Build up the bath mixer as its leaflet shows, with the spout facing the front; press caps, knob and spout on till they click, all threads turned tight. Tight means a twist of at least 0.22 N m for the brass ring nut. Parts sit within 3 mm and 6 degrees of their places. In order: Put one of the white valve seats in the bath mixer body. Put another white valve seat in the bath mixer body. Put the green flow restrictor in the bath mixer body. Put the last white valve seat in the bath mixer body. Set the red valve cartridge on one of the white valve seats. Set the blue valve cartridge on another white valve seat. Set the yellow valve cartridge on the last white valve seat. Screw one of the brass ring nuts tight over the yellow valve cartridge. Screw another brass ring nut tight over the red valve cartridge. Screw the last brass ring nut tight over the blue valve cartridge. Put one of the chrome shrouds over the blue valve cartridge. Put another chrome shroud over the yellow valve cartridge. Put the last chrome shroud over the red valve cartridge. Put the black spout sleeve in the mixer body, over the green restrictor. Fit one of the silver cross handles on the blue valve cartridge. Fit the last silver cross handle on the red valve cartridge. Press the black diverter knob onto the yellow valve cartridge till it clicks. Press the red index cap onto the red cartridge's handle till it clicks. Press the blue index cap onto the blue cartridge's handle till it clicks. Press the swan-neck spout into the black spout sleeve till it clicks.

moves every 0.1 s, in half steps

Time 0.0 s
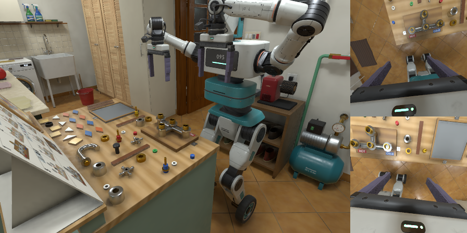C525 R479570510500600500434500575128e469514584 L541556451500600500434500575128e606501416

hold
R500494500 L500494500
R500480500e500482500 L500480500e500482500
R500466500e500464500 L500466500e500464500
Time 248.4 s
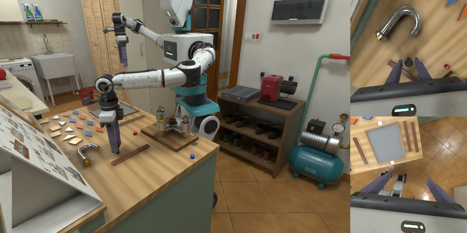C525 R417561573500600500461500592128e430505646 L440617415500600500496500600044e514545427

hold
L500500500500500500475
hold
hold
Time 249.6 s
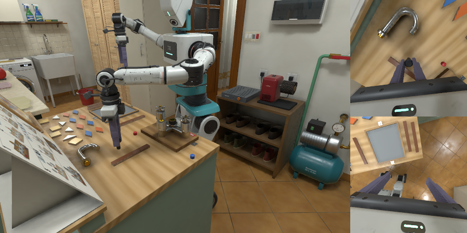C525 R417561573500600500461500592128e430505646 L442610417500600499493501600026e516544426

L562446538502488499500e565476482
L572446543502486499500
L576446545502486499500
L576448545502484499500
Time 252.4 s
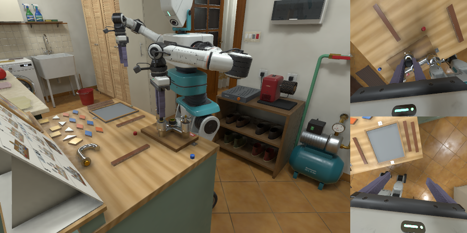C525 R417561573500600500461500592128e430505646 L485593442500600500465500594026e557537424

L500506500
L500498500
L501496502
hold
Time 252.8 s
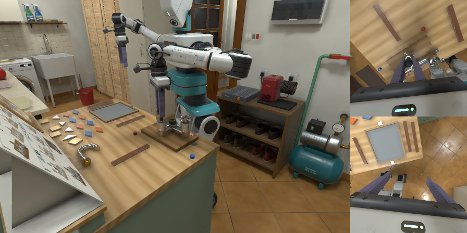C525 R417561573500600500461500592128e430506646 L485593442500600500465500594026e557537424

hold
L500496500500500500513
hold
hold
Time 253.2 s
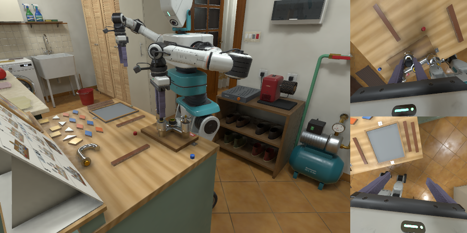C525 R417561573500600500461500592128e430505646 L485593442500600500465500594039e557537424

hold
hold
hold
hold
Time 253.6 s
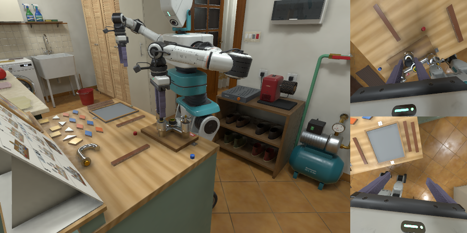C525 R417561573500600500461500592128e430505646 L485593442500600500465500594039e557537424

hold
L500470500
L495446503500500500496
L472460509500496500500e462490494
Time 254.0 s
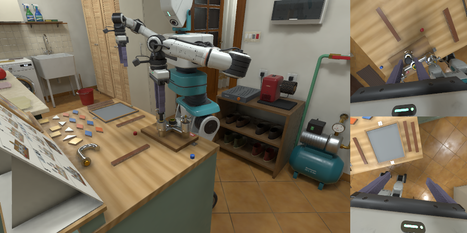C525 R417561573500600500461500592128e430505646 L484587442500600500465500594039e555537424

L448494516500490500500e441492491
L434534520499488498500e431502491
L428564522500488500500e429512495
L426578523501486502500
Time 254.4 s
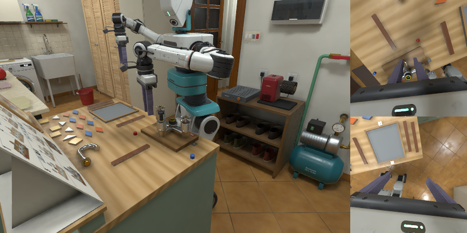C525 R417561573500600500461500592128e430505646 L469594447501600500456500590035e541537422

L426580523499486503500
L426578523499488503500
L431574523499488503500
L448566516501490502500
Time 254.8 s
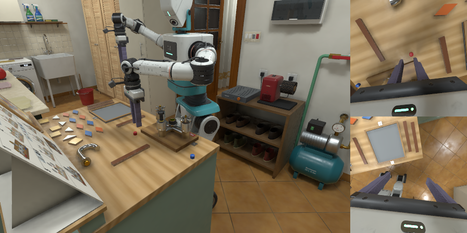C525 R417561573500600500461500592128e430505646 L455609451501600500448500586035e525542424

L470554508501494502500
L485534503
L496516501
L500506500498500501500
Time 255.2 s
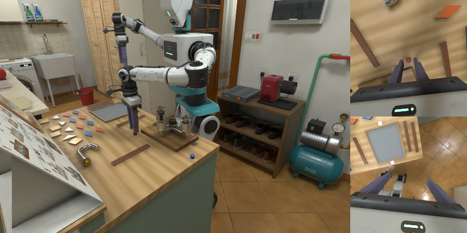C525 R417561573500600500461500592128e430505646 L451617452500600500446500584035e521546425

hold
hold
hold
L500520500
